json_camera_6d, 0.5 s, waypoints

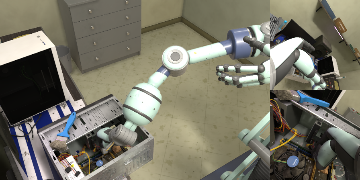R -132 245 1050, -13 75 65, -59 -58 56, 0, tips 21 44 80, 17 48 125, 6 44 74, -10 40 66. L 241 -85 609, -67 -35 66, 67 -68 31, 96, tips 15 12 123, 21 -106 124, 4 -106 125, -13 -107 122. Camera 1598, -1 -73 -68
{"right": {"position": [-0.132, 0.245, 1.050], "rotation": [-0.795, 0.310, -0.521, -0.592, -0.584, 0.556], "gripper": 0.000, "thumb": [0.021, 0.044, 0.080], "index": [0.017, 0.048, 0.125], "middle": [0.006, 0.044, 0.074], "ring": [-0.010, 0.040, 0.066]}, "left": {"position": [0.241, -0.085, 0.609], "rotation": [-0.331, -0.646, -0.687, 0.667, -0.676, 0.314], "gripper": 0.096, "thumb": [0.015, 0.012, 0.123], "index": [0.021, -0.106, 0.124], "middle": [0.004, -0.106, 0.125], "ring": [-0.013, -0.107, 0.122]}}

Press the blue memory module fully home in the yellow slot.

{"right": {"position": [-0.135, 0.246, 1.049], "rotation": [-0.794, 0.306, -0.525, -0.592, -0.587, 0.553], "gripper": 0.000, "thumb": [0.021, 0.044, 0.081], "index": [0.017, 0.048, 0.125], "middle": [0.006, 0.044, 0.074], "ring": [-0.010, 0.040, 0.067]}, "left": {"position": [0.241, -0.085, 0.609], "rotation": [-0.331, -0.647, -0.687, 0.668, -0.675, 0.314], "gripper": 0.096, "thumb": [0.015, 0.012, 0.123], "index": [0.021, -0.106, 0.124], "middle": [0.004, -0.106, 0.125], "ring": [-0.013, -0.107, 0.122]}}
